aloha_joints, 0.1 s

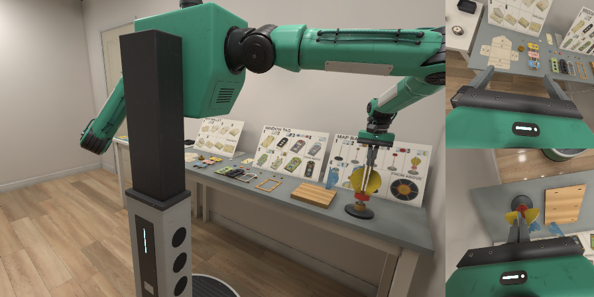R joints 25 85 -47 103 81 -70 19, 441 -566 238, 0 0 -100, 4 100 0, 2. L joints -29 19 59 121 78 -80 145, 330 560 302, 76 -22 -61, -17 -97 15, 110. Torso joints 855. Base. Camera -557 -529 500, 81 53 -26, 55 -83 2
[-0.500, 0.338, 1.036, 2.112, 1.359, -1.393, 2.526, 1.00, 0.433, 1.490, -0.812, 1.789, 1.410, -1.219, 0.335, 0.02, 0.855, 0.000, 0.000, 0.000]

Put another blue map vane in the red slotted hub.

[-0.500, 0.338, 1.036, 2.112, 1.360, -1.393, 2.525, 1.00, 0.405, 1.448, -0.833, 1.752, 1.367, -1.174, 0.336, 0.00, 0.855, 0.000, 0.000, 0.000]
